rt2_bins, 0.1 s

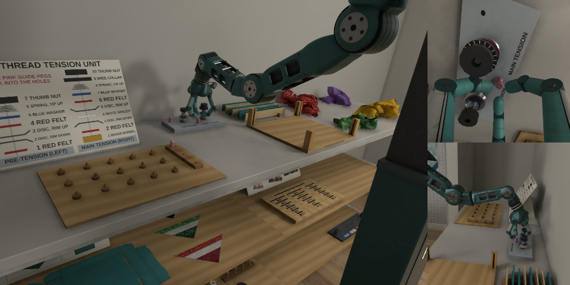R 691 -25 49, 0 0 -100, -95 30 0, 23, tips 0 -19 136, 17 10 136, -17 10 137. Base. Camera -267 725 431, 69 -62 -37, -63 -77 9

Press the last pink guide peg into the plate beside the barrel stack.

0 128 128 145 128 128 128 215 128 128 128 128 128 128 128 128 128 128 128 128
